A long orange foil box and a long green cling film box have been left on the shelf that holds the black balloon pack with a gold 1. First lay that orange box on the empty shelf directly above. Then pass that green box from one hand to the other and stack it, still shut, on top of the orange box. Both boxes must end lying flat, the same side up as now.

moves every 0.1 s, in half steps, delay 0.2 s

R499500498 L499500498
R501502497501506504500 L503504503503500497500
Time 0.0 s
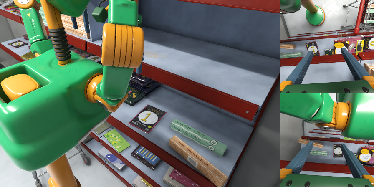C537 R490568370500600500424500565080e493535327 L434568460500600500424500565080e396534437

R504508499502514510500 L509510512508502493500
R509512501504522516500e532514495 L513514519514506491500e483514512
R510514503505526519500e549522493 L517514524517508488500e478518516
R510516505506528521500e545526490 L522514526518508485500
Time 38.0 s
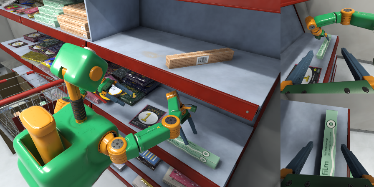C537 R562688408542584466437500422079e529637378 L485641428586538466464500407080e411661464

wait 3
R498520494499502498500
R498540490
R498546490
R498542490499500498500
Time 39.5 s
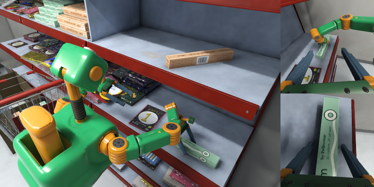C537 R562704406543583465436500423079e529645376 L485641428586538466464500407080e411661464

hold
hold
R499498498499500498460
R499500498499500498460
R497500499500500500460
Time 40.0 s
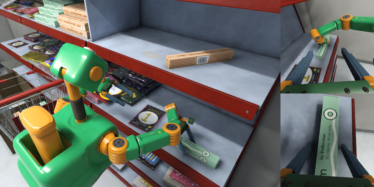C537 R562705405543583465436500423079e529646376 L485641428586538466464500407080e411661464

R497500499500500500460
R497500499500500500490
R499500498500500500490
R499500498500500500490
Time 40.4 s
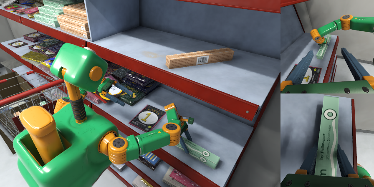C537 R562705405544583464436500423044e529646377 L485641428586538466464500407080e411661464

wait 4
R495482498500498500500 L507508491501500502500
R488464496500496500500 L518516485501502504500
R478452491500494500500e507466485 L523520481504504505500e513502502
R467444486498492501500e506454481 L522522477504504505500e526506497
R455440480499488503500e504442477 L518526474502504506500
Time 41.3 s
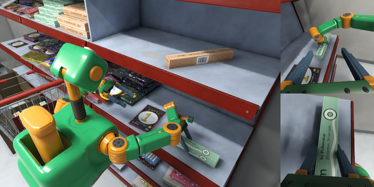C537 R561701405544583465438501422044e530644375 L487643427585539466463500407080e413661464

R444438476499486503500e501436472 L520532472502506506500
R435436466499486503500e495432470 L520536467502508506500
R432432459496486501500e489430470 L519540463502508506500
R437432450496490501500e483430466 L514542461504508505500
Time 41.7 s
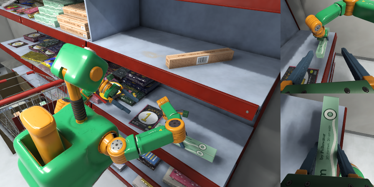C537 R552689402548583471446502416044e531632369 L492649421582543463459500409080e418663463

R444434446e477432461 L511542460504510505500
R462442448497504503500e475440460 L507538461504510505500
R480454456497508503500e478456468 L504532469501508504500
R490474474e485476482 L500520481501504502500
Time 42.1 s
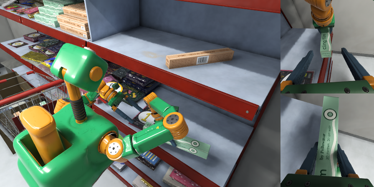C537 R539674392551583475454502411044e528617360 L496658413578547459453500412080e423667460

R494492489498504501500
R497498499
hold
R497498499
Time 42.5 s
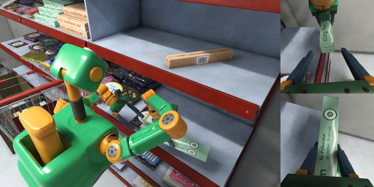C537 R537668386549583472450500413044e525611355 L497663409576549457450500413080e425669458

hold
hold
R496498499 L496500501
hold
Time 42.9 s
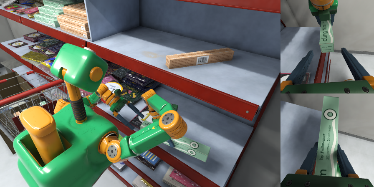C537 R537668386548583472450500413044e525611355 L497662409575549457450500413080e425669458

hold
hold
R497498499
R497494499e501494502 L497494499e498494501
R497486499e501486502 L497486499e498486501
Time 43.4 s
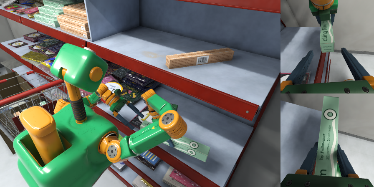C537 R537668386548583472450500413044e525611355 L497662409575549457450500413080e424669458

R497476499e501476502 L497478499e500478500
R497468499e499468503 L497468499e500470500
R497458499e499462503 L497460499e500460500
R497450499e499458503 L497452499e503454501
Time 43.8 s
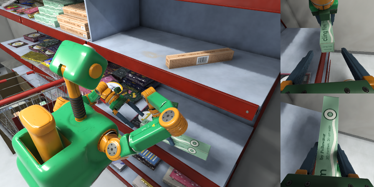C537 R537664386548583472450500413044e525608355 L497659409575549457450500413080e424666458

R497448499e499456503 L498448501e505450502
R497450499e499456503 L498450501e503454501
R496456499e499456503 L497456499e500458500
R496458499e499458504 L497458497e500460500
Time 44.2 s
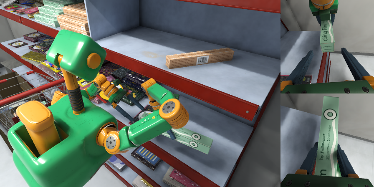C537 R537654386548583472450500413044e525599355 L497648409575549457450500413080e425657459

R497456499e499458503 L497458499e500460500
R497458499e501460502 L497460499e497460499
R497458499e501458504 L497460499e497460499
R497456499e499456504 L497458499e498458501
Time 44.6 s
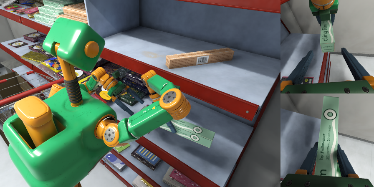C537 R537645386548583472450500413044e525590355 L497639409575549457450500413080e425647459

R498454501e499456503 L496454499e500456500
R497456499e499458504 L496458499e500458500
R496456499e501458502 L497458499e500458500
R496456499e499458503 L497456499e500458500
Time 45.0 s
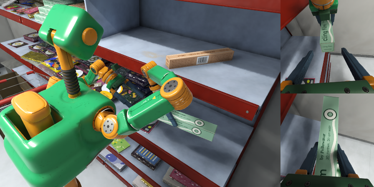C537 R537635386548583472450500413044e525581355 L497630409575549457450500413080e425638459

R497458499e501460504 L497458499e500460500
R497460499e501460504 L497460499e500460500
R497458499e499458503 L497460499e500460500
R497458499e499458503 L497458499e500460500
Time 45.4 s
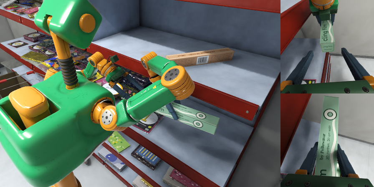C537 R537626386548583472450500413044e525572355 L497621409575549457450500413080e425629459

R497460499e501460504 L497460499e497460499
R497456499e501458504 L497458499e497458499
R496454499e499456504 L496456499e498458501
R496456499e499458503 L496456499e500458500
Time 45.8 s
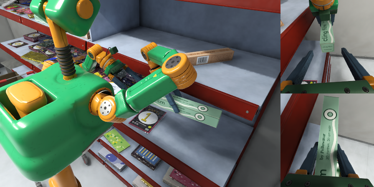C537 R537618386548583472450500413044e525563355 L497612409575549457450500413080e425620458

R497458499e499460503 L497458499e500460500
R497462499e501462504 L497464499e497464499
R497470499e502462506 L497472499e492470496
R496480499e502474506 L497482499e493480498
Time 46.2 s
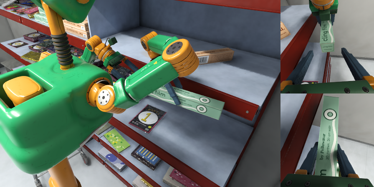C537 R537608386548583472450500413044e525554355 L497603409575549457450500413080e425611459

hold
L496496499
hold
L497498499
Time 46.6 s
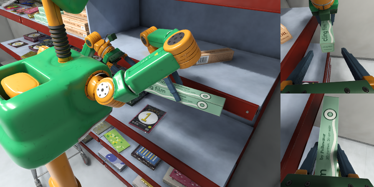C537 R537605386548583472450500413044e525548355 L497600409575549457450500413080e424606458

hold
hold
L515504488499500496500
R497498499 L539510473495500493500
L551512465495500493500
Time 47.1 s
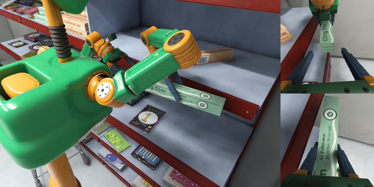C537 R537605386548583472450500413044e525548355 L497600409576549457450500413080e424606458

L549512465495500493500e527508482
L544512469497500491500e518498491
L537510474497500491500e514494497
L529506479495500493500e515492499
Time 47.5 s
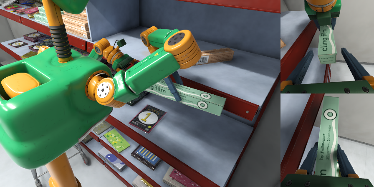C537 R537605386548583472450500413044e525548355 L508603402578544455450500414080e430609454

L522504484496498495500e511490500
L517504488e509490501
L512502491499500496500e507492502
L504500494e503496501
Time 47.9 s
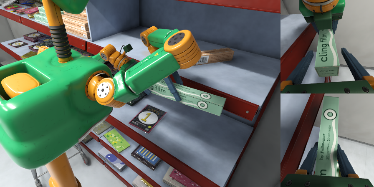C537 R537605386548583472450500413044e525548355 L515604398580540454450500413080e434607453

hold
L496500499
L496500499500500500460
L496500499500500500460
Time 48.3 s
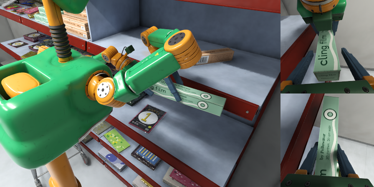C537 R537605386548583472450500413044e525548355 L517605397580539454450500413080e434606453

L496498499500500500460
L496498499500500500460
L497498499500500500490
L496500499502500499490
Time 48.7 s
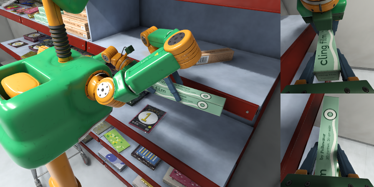C537 R537605386548583472450500413044e525548355 L517605397580539454450500413044e434606453

L496500499501500497490
hold
L496498499500500500500
hold
hold
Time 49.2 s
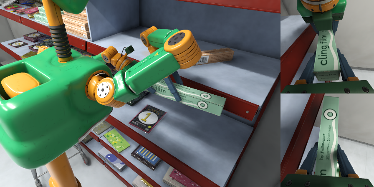C537 R537605386549583472450500413044e525548355 L517605397580538454450500413044e434606453

R497500499499500498536
hold
R496498499
hold
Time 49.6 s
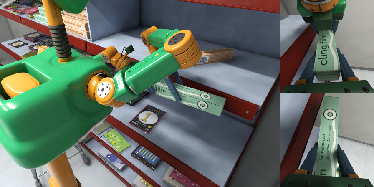C537 R537605386549583472450500413045e525548355 L517605397580539454450500413044e434606453

hold
hold
hold
R499482498
R501464496e488484490
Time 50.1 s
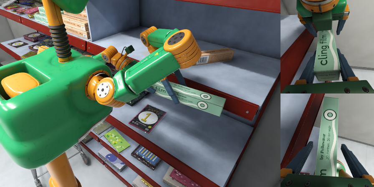C537 R537605386549583472450500413080e525548355 L517605397580539454450500413044e435606454

R504450494e481474488
R508440497499498498500e481476490 L496498499
R513428502496494495500e482480496
R522420507494488489500e482480502 L496494499
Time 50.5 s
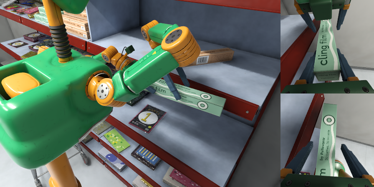C537 R538599385549583472450500413080e523545353 L517605397580539454450500413044e435606454

R528420513493482486500e481478507 L498470501e509470512
R531424514491478482500e479478506 L498444501e518448519
R527436509494480483500e482484498 L499420504499496498500
R520448501495482487500e488490491 L504410511499492496500
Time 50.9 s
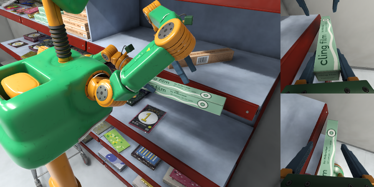C537 R542584386554580474456500410080e519540352 L517604397580539454450500413044e436603455

R510470498 L517432528499482496500
R501490497499496496500 L527464545499470496500
L532486559499464496500
L533494561499464496500
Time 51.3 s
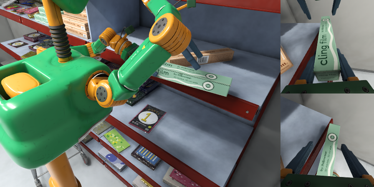C537 R548572388565573479469500405080e516538351 L519587400583540460456500410044e441591456

L530484559499466498500
L525470552499468498500
L518456538499476496500
L508452523501486496500
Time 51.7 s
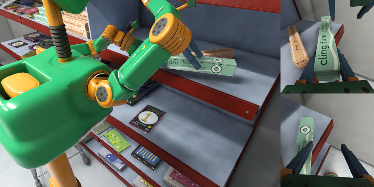C537 R548572388565573479469500405080e516538351 L526584413590539482481500402044e443587456

L501468508
L496488501
hold
hold
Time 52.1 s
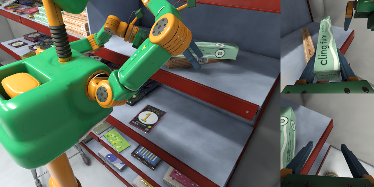C537 R548572388565573479469500405080e516538351 L530576419592539493493500400044e446581454

hold
hold
L513498519499488498500
L531500538499478498500e519500482
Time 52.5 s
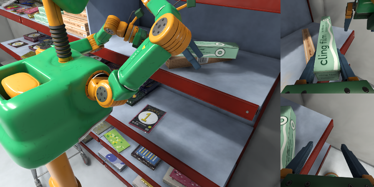C537 R548572388565573479469500405080e516538351 L529576419592539493493500400044e446581454

L540504545501476497500
L538506546501474497500
L533508543501476497500
L529512538501478497500
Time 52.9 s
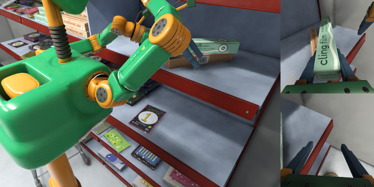C537 R548572388565573479469500405080e516538351 L537576426592539507507500400044e449581452

L525518534499482498500
L518522527499484498500
L511524519501488497500
L507524512501494497500
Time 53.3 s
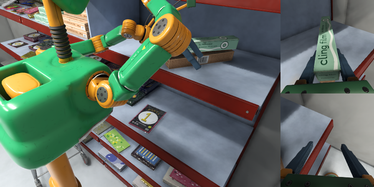C537 R548572388565573479469500405080e516538351 L544580434590539521522500403044e452580448

L499520504499498498500
L496514501
L496506499
L496502499
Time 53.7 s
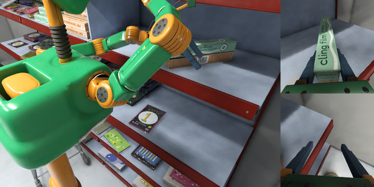C537 R548572388565573479469500405080e516538351 L546585437589538525527500404044e453583447

hold
hold
L496502499501500502500
L496504499
hold
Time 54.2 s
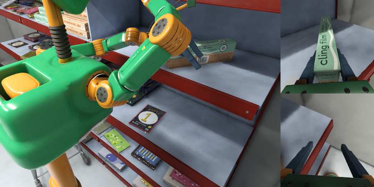C537 R548572388565573479469500405080e516538351 L546586437589537525527500404044e453584447

L496502499499500503500
hold
hold
L496502501501500502536
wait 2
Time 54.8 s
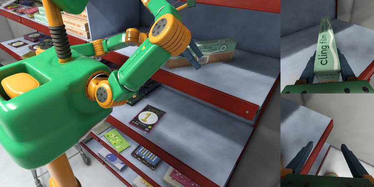C537 R548572388565573479469500405080e516538351 L546586437589537525527500404044e453584447

hold
hold
R496498499
hold
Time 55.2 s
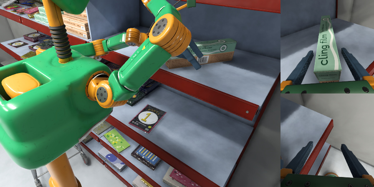C537 R548572388565573479469500405080e516538351 L546586437589538525527500404080e453584447

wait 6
L479492495
L463484492
L452478490
L444474486
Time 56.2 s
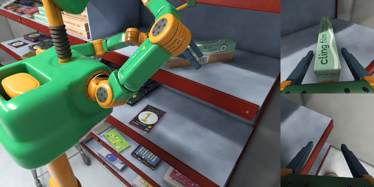C537 R548572388565573479469500405080e516538351 L545586436589538525527500404080e452584448

L432470482
L425468480
L418468479e489484510
L418470479
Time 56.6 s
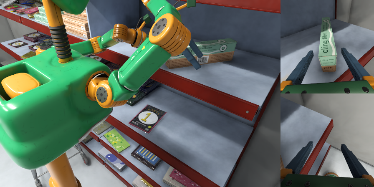C537 R548572388565573479469500405080e516538351 L535581434589537525527500404080e449582452

L429474481e490470508
L444482486e489466506
L468490493e491476505
Le498492501
